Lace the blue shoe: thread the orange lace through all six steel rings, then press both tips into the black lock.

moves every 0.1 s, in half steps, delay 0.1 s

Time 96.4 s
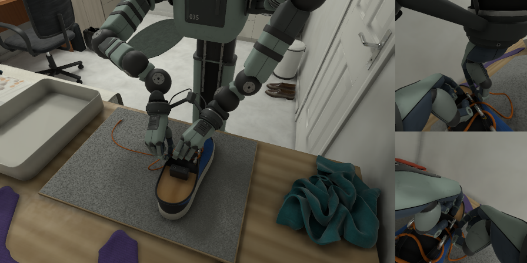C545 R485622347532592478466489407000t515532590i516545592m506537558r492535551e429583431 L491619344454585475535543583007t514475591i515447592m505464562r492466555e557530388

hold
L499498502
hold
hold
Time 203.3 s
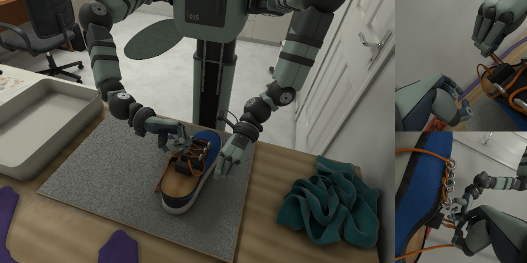C545 R494609337537540416592471527000t515531590i517543592m505537558r492534552e428562425 L515618329464583458532553578007t515475591i515447592m506464562r492466555e567530388

R499502502
hold
R501504502m500500501r500500501
R499506502i500495497
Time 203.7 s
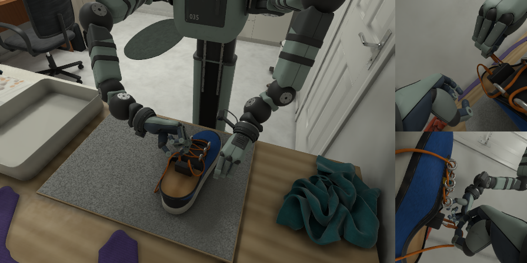C545 R494609337537540416592471527000t514531590i517543592m505537558r492534552e428562425 L515618329464583458532553578007t515475591i515447592m506464562r492466555e567531388

R499510504t501506497i500494496
R499512504t501507497
R499514504t502508497i502493496
R499516502t502508496m500500499
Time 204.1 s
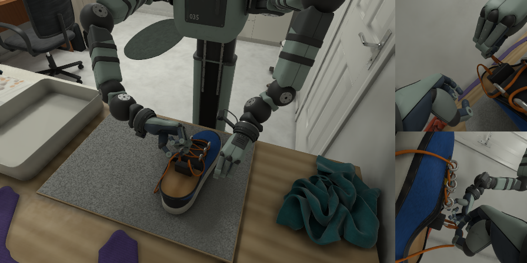C545 R494610337537540416592471527000t514532590i516543591m506537559r492534552e428563425 L515618329464583458532553578007t515475591i515447592m506464562r492466555e567531388

R499514502t502508496i502492495r500500499
R501514504t502509495i502491494
R499514504i502490494
R499514504t503510495
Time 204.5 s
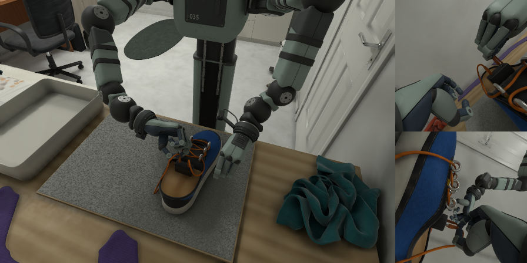C545 R494611337537539416592471527000t513533590i516544591m506537558r492534552e429564425 L515618329464583458532553578007t515475591i515447592m506464562r492466555e567531388

hold
Rt503511495i502488493m500500499
Rt503511494i502488492
hold
